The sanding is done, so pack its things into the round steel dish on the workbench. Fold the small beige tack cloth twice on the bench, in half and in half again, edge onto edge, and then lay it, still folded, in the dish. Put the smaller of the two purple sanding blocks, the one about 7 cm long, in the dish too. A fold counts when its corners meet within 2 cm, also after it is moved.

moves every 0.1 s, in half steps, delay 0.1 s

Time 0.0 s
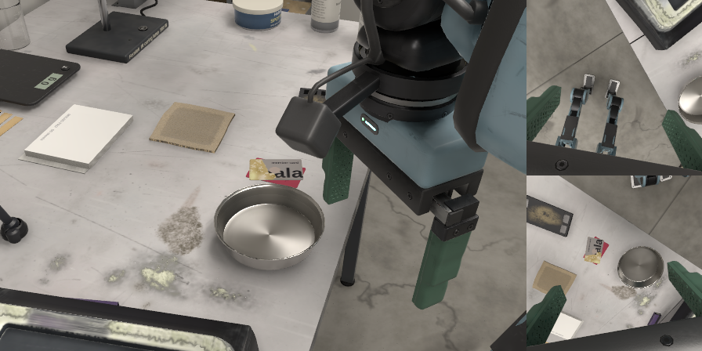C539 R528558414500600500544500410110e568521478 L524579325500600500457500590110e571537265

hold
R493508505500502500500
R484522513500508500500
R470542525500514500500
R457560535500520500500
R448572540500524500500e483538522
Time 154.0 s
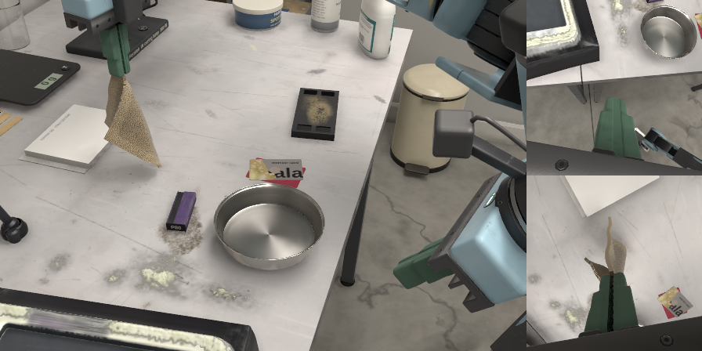C539 R451598428500600500552500585002e516559465 L532592329455582535561500579000e579574241

R520518526495502503500
R534514524491500505500
R539512521491500505500
R541514519492500504500
R539516521492500504500
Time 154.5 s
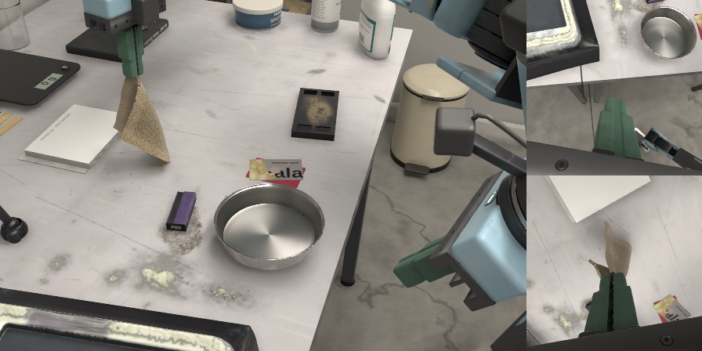C539 R456602434496600494553507585002e524564474 L532592329455582535561500579000e579574241

R539518521492500504500
R538520520492500504500
R536522519491500505500
R535524517491500505500
R535528517492500504500
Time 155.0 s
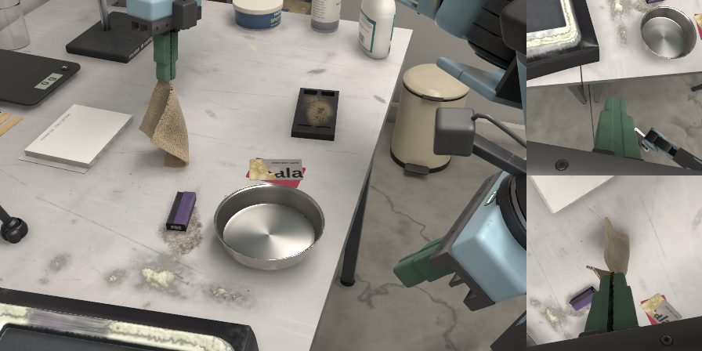C539 R466607440492599487552515584002e536571484 L532592329455582535561500579000e579574241

R533530516492500504500
R532532515492500504500
R529536515491500505500e545530518
R526538513491500505500
R524538511491500505500
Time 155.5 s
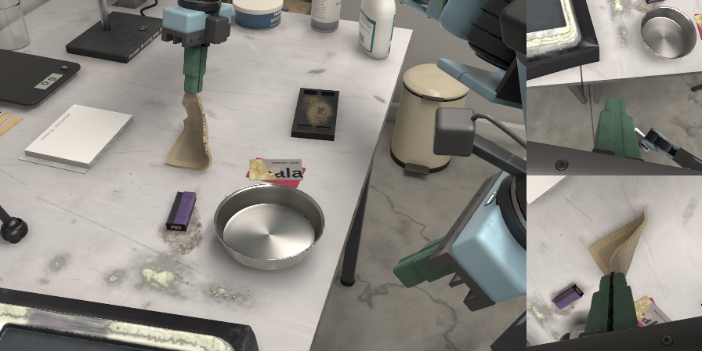C539 R475616444487597480552524582002e549578491 L532592329455582535561500579000e579574241

R521542512491500505500
R518544509491500505500
R515544507492500504500
R512546507492500504500e535522507
R509544505491500505500
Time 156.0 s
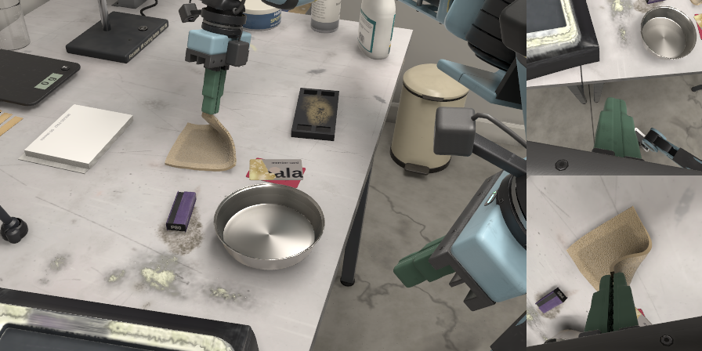C539 R481628447483594472550533580002e560583495 L532592329455582535561500579000e579574241

R506542502492500507500
R506534502493500505500
R504524501
R502514501497500500500
hold
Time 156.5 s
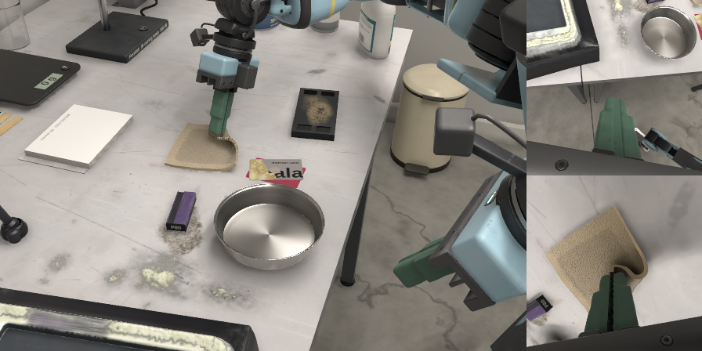C539 R483637448479592466549540578002e566587496 L532592329455582535561500579000e579574241

hold
hold
R503488502503506500500
R506476505504512498500
R509472507505514497500
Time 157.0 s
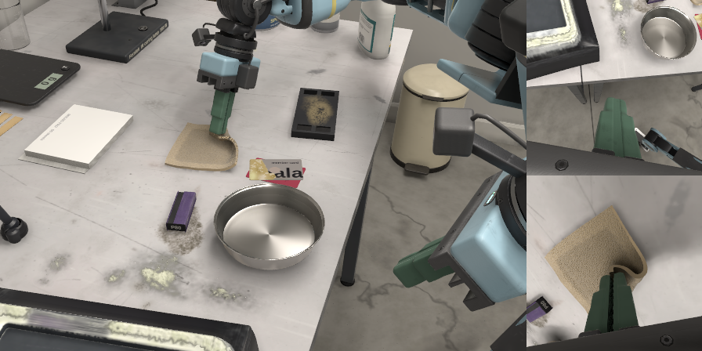C539 R483637448478592467550540577002e566587496 L532592329455582535561500579000e579574241

R514472508504516495500
R520480513505518494500e514508501
R526494518507518495500
R526504518505516497500
R525512517504514495500
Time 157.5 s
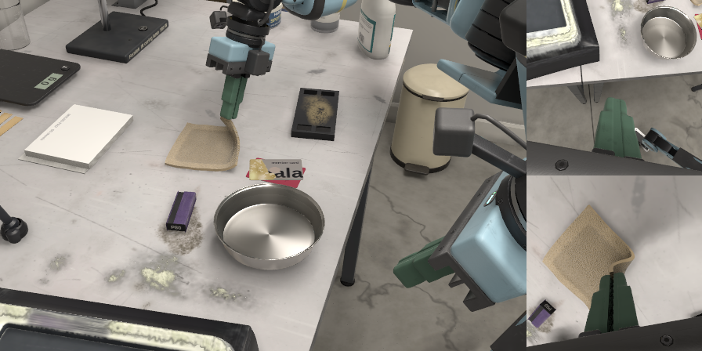C539 R488632452477594476564533569002e570588496 L532592329455582535561500579000e579574241

R519518515502508497500
R516522512501504498500
R511522509
R509520507500500500516
hold
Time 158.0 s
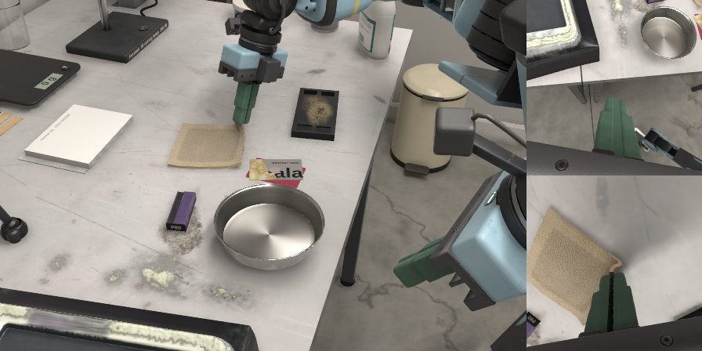C539 R493637456478595478569531566002e576588497 L532592329455582535561500579000e579574241

R502502501500500500524
R500496500
R500492500
R500480500e498506499
R498466499500502500510e496504499
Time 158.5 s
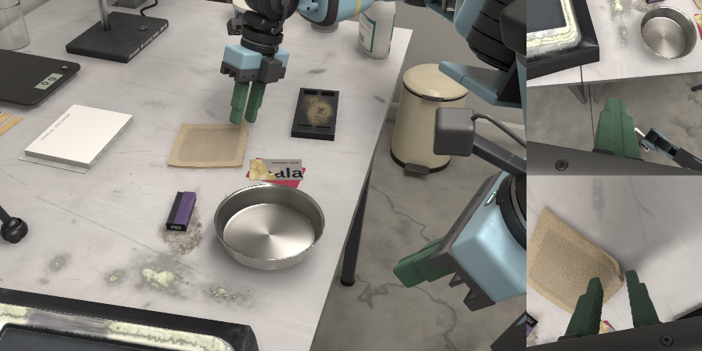C539 R493637456478595479569531566026e577588497 L532592329455582535561500579000e579574241

R497454500501506498500e490496500
R496452499502512497511e484492500
R491470495503520492500
R488488496503528490510
R485496496503532490500
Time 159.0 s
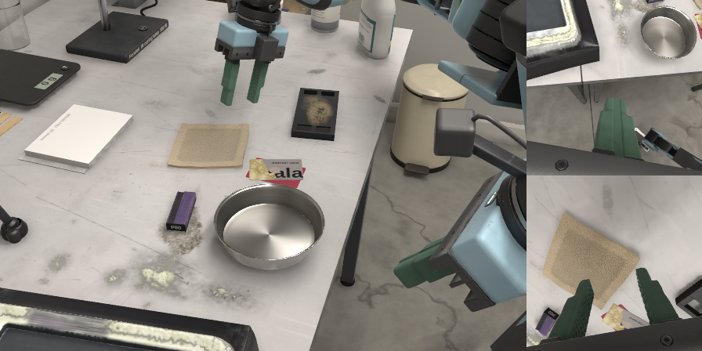C539 R492627456479596482575528560047e573587497 L532592329455582535561500579000e579574241

R487498494503534490511
R487496494504534488500
R488496496504532488511
R487498494503532490500
R488498496503534490511e468494492
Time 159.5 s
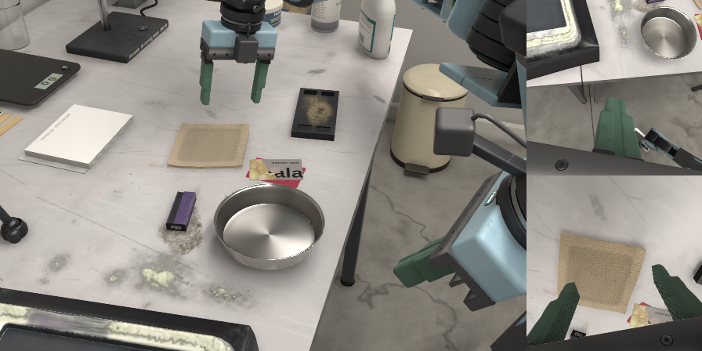C539 R488626454486599492594516531079e564582496 L532592329455582535561500579000e579574241

R489498494503532490500
R488498493504532488510
R488498493504532488500
R488496496503532490510
R489498494503532490500
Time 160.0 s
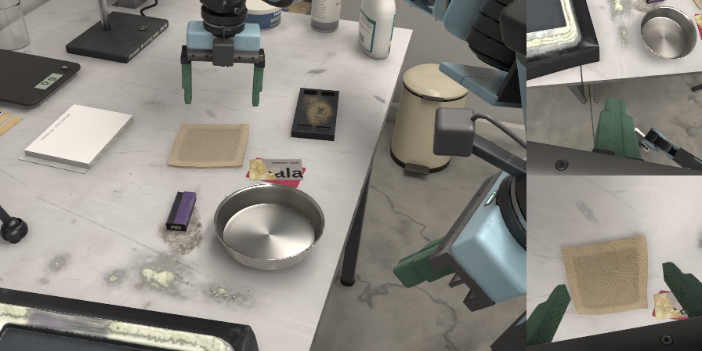C539 R485625452495600498600505500107e554579493 L532592329455582535561500579000e579574241

R491498495503528490500
R494498498502516494500
hold
R500500500
hold
R500502497500500500489
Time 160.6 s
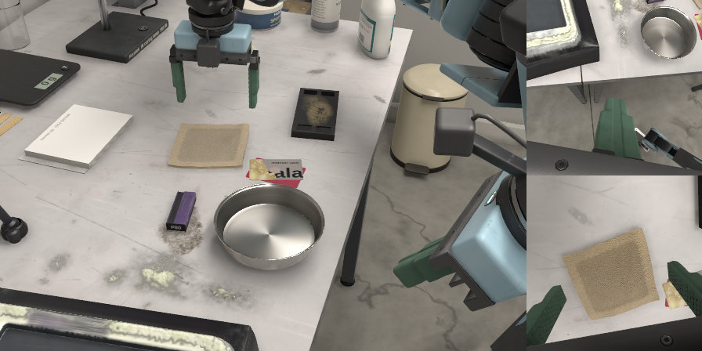C539 R483625451501600500599499484110e548577491 L532592329455582535561500579000e579574241

R496510486
R493522474500498500476
R489536456
R485546445500500500481
R486548450
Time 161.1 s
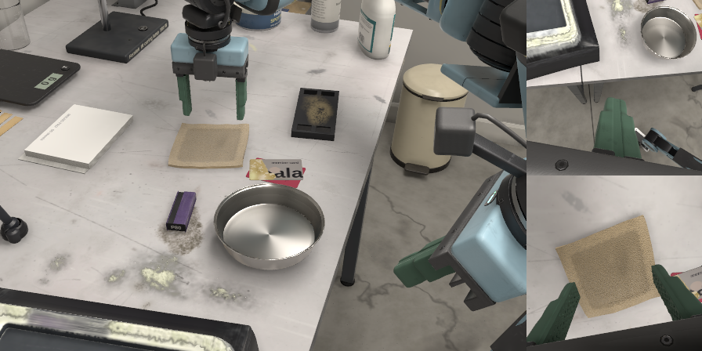C539 R482629446501600500599499485078e544576489 L532592329455582535561500579000e579574241

R490546464
R496538482499500502500
R499530494
R501518498
hold
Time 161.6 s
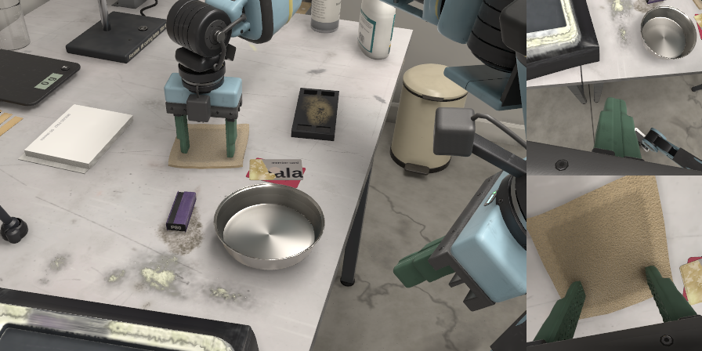C539 R480640438500600500599500484066e538575486 L532592329455582535561500579000e579574241

R500504500
hold
R498504499
R494504488
R490504477
R485504468
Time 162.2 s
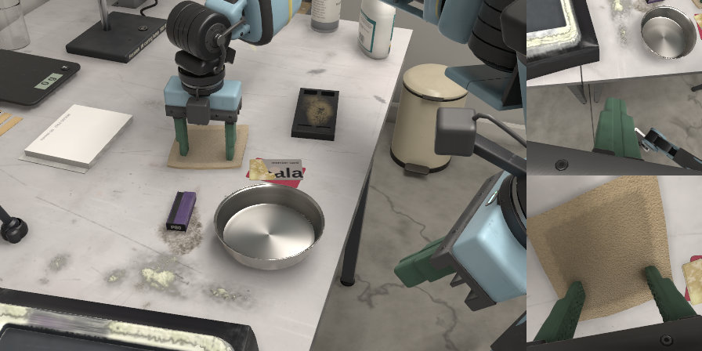C539 R479641436500600500599500484066e537575485 L532592329455582535561500579000e579574241

R484504462
R483504461
R483504461
R484504465e469486478
R488502470e476488479
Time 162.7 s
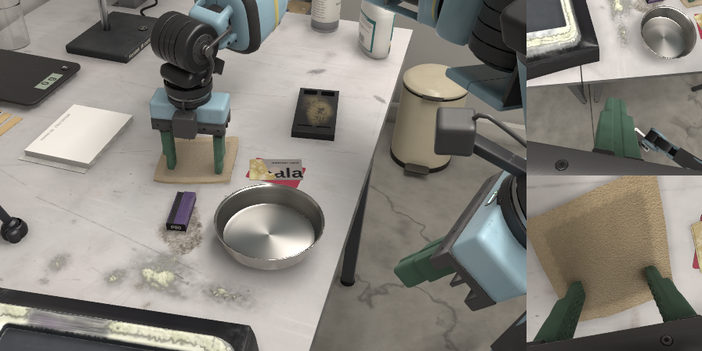C539 R475641427500600500599500484066e529574480 L532592329455582535561500579000e579574241

R491490483
R497476498500500500515
R505458519500498500500
R511448537500496500534
R513450551500494500500
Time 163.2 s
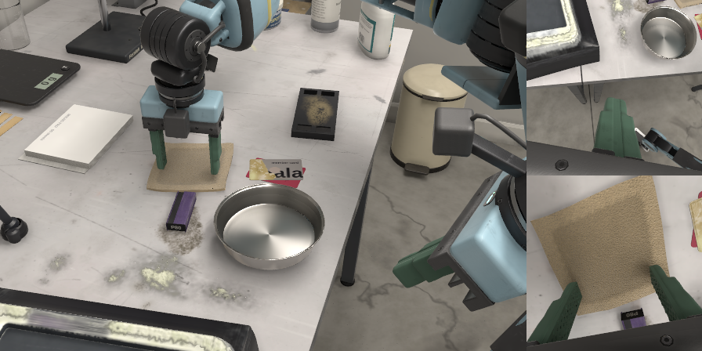C539 R473636424500600500599500485081e527572478 L532592329455582535561500579000e579574241

R515458555500492500515
R512468546
R508478532500496500500
R503490515
hold
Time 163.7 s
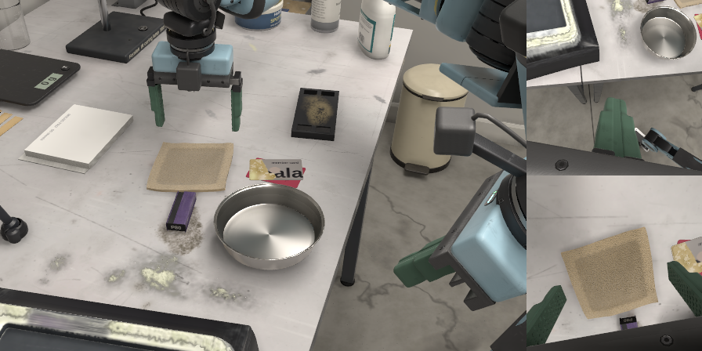C539 R477626436500600500599500490110e537573485 L532592330455582535561500579000e579574241

hold
hold
hold
R510512490500500503460
R519524479501500506460
R532534469501500508460
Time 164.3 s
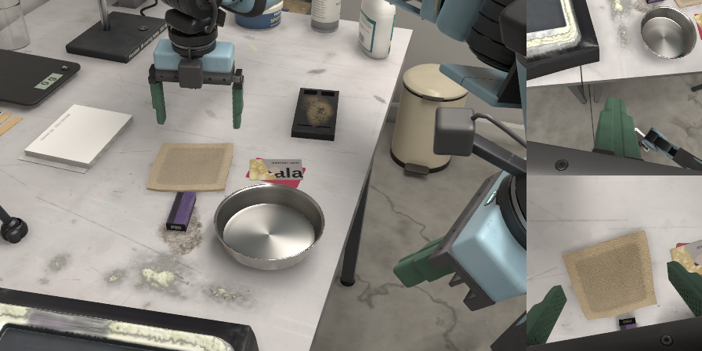C539 R478626436499600500600501490103e537574485 L532592330455582535561500579000e579574241

R539544460500500510460
R538548461500500510460
R528546471501500508464
R515540484
R507530495
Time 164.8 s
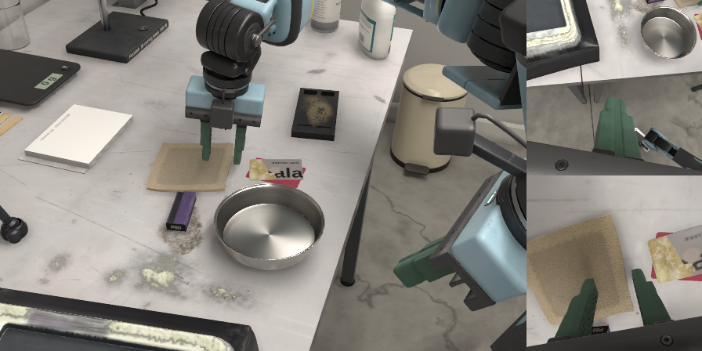C539 R486638427490600501599510490031e539575487 L532592329455582535561500579000e579574241

R501516498
hold
hold
hold
R497504500498500496493
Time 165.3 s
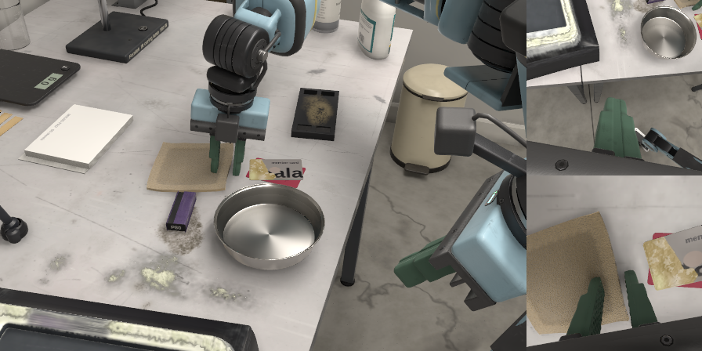C539 R487641427490599502599510490024e539576486 L532592329455582535561500579000e579574241

R494504501497500490489
R492502501498500480500
R493502502499500469495
R493502502499500463500
R494502501496500463495
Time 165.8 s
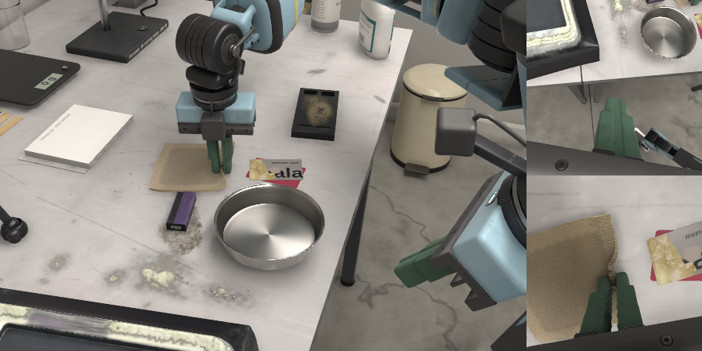C539 R486641427507600500599493490007e534575483 L532592329455582535561500579000e579574241

R495504503497500472500e467490477
R495504503499500482500
R496506502500500490500
R496504502
R492490504500502497500
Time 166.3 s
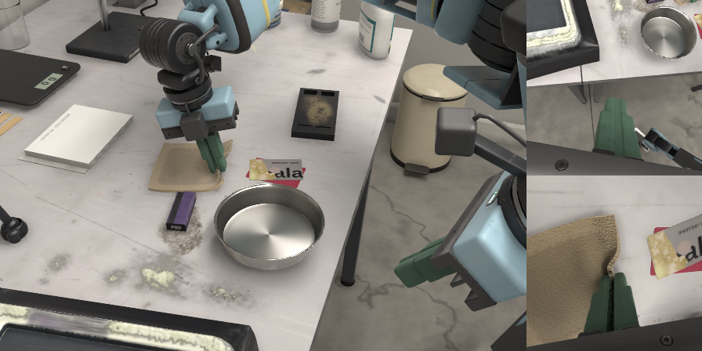C539 R485640427526597498596474491003e527573478 L532592329455582535561500579000e579574241

R483476505499504494500
R472466506499504492500
R464464507500506487500
R458470508500506484500
R455478508498504483500
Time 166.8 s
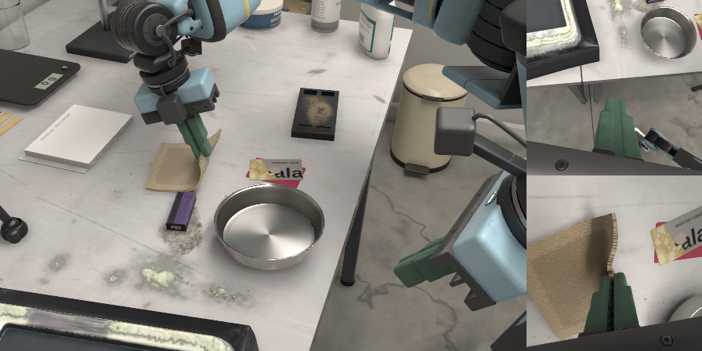C539 R479634428532595496594468488003e523571475 L532592329455582535561500579000e579574241

R458486505498502483500
R465490503498500486500
R482496501499500492500
hold
R502500501
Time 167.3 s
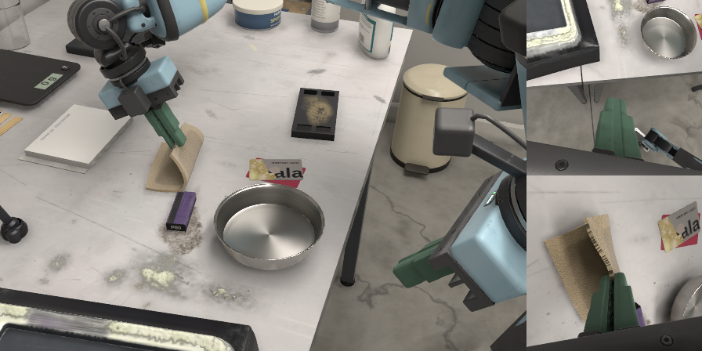C539 R469630429544589493588455487003e515570464 L532592329455582535561500579000e579574241

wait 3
R500500500
hold
R497500500
R483504502499500494500
R469508504498500486500
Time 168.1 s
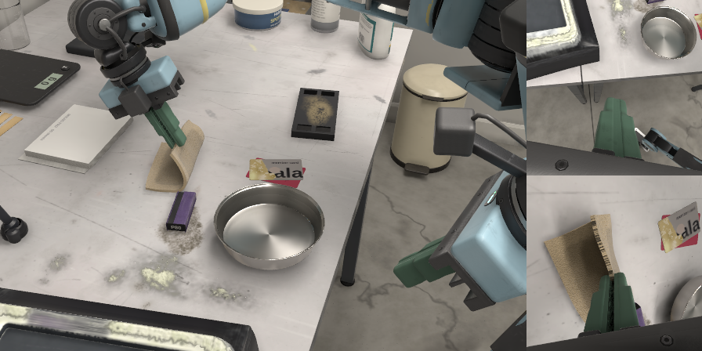C539 R469630429544590493589456487003e515570464 L532592329455582535561500579000e579574241

R461518505498500483500
R458526505498500486500
R466530504500500490500
R479530501501500496515
R489518501
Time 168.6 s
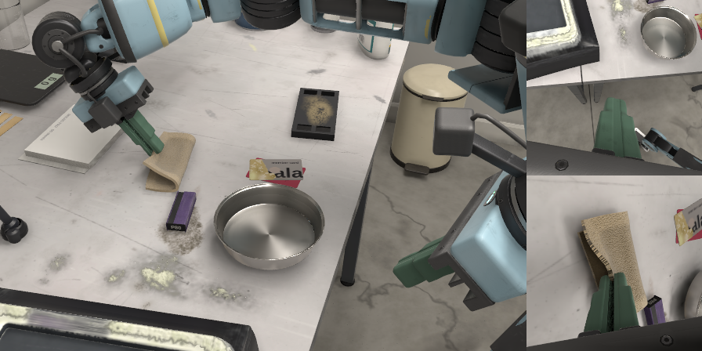C539 R460635430555583492582444488002e504575447 L532592329455582535561500579000e579574241

R493504502500500500500
R496498502
R497496500
R489484501
R482470504500498500505
